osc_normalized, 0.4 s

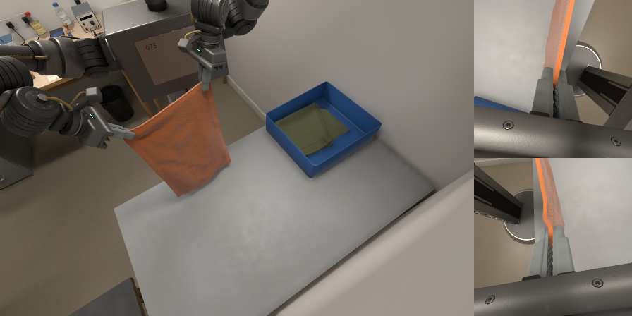R 414 -193 519, -19 52 -83, 94 34 0, 3. L 326 46 520, 12 -32 -94, -94 -35 0, 3. Camera 897 -15 996, -52 11 -85, 35 93 -9

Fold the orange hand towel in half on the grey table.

[0.008, 0.004, -0.081, 0.000, 0.000, 0.000, 1.00, 0.009, 0.000, -0.082, 0.000, 0.000, 0.000, 1.00]
